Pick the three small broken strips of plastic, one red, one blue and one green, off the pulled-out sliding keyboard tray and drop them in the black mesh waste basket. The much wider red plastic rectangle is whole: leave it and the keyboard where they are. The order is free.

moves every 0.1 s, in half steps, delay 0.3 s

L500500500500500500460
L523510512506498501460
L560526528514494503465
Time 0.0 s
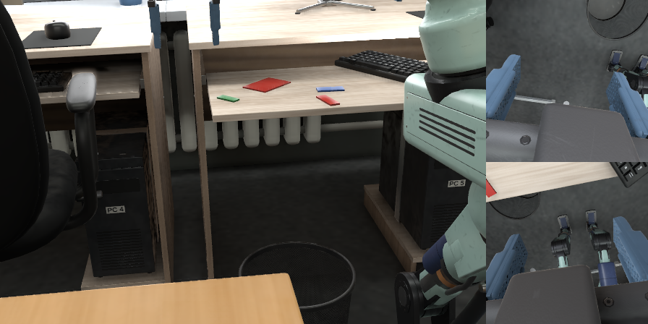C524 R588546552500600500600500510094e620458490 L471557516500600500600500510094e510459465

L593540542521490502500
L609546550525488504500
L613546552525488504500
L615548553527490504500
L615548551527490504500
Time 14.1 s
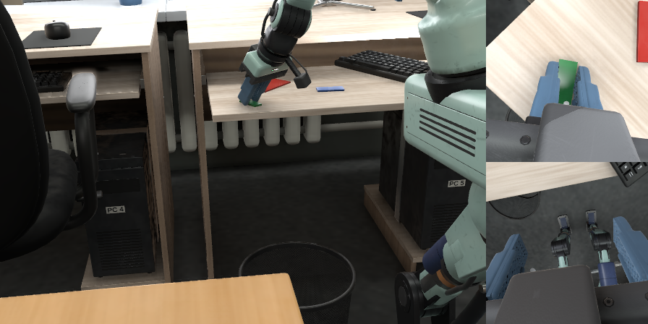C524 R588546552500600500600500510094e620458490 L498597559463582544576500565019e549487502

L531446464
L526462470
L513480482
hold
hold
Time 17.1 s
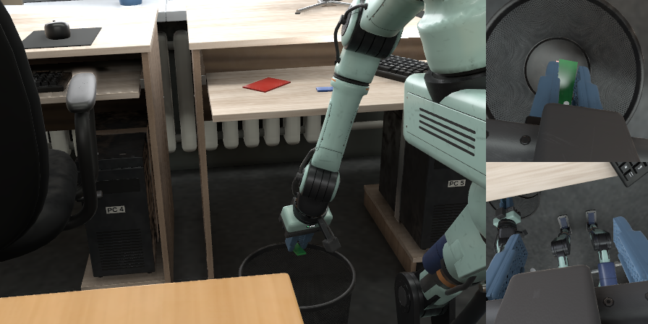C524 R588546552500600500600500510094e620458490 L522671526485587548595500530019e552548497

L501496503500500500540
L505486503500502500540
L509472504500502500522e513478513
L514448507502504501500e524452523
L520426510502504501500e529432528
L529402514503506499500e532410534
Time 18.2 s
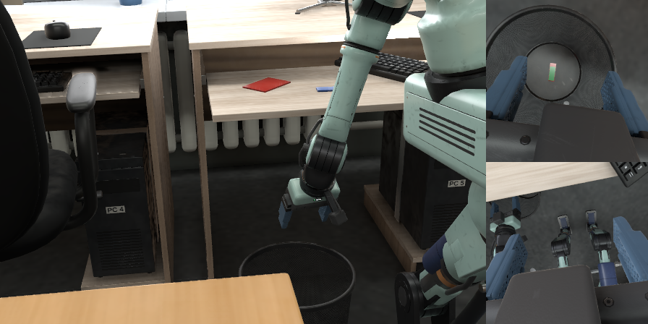C524 R588546552500600500600500510094e620458490 L527654529487586549597500526081e558532504

L539368520504510500500e532370494
L540368518504510500500e528370485
L540366518504508502500e524366474
L538368521502508501500e518366464
L539370530502510501500e513370455
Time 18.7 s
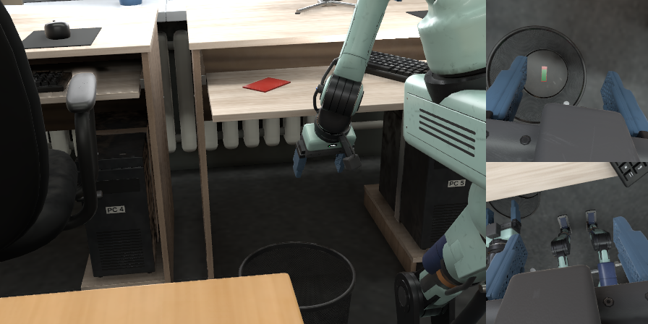C524 R588546552500600500600500510094e620458490 L535626532490585552598500520081e565505506

L536378545503510499500
L531398572504510500500
L525424597504510500500
L518456621504510502500
L511480631502510501500
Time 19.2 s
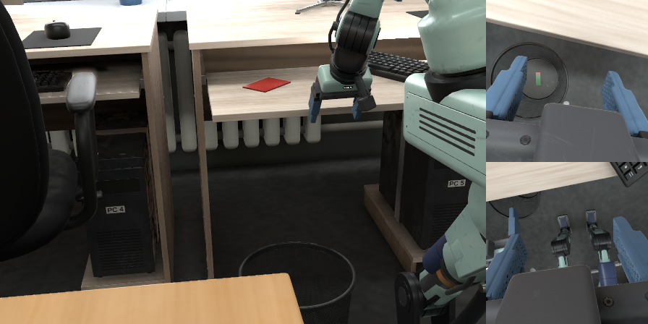C524 R588546552500600500600500510094e620458490 L544596539493583555599500512081e568474497

L504496627502508501500
L502502613503508499500
L500502576
L501500538
hold
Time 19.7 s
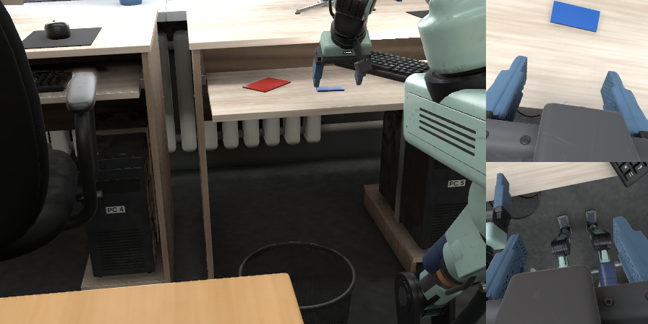C524 R588546552500600500600500510094e620458490 L547589562496583556600500506081e562473497

hold
hold
L498514526
L496528547
L496538558
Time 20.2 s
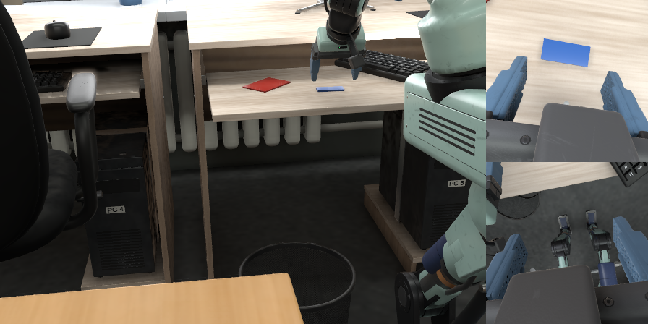C524 R588546552500600500600500510094e620458490 L547589571498582557600500504081e557477499

L496540554
L497532537
L498526517
hold
hold
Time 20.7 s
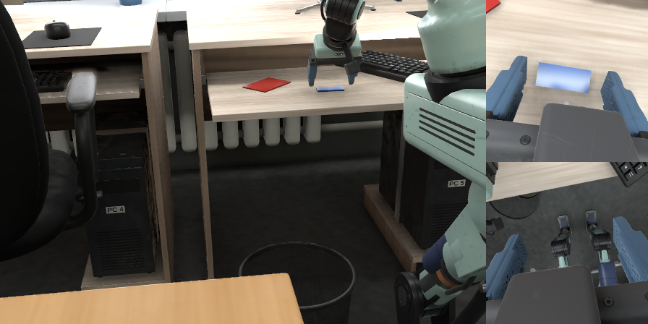C524 R588546552500600500600500510094e620458490 L547595580498582557600500504081e554485502

L500502500
hold
hold
L500502500500500500460
L500502500500500500460
L500502500500500500460
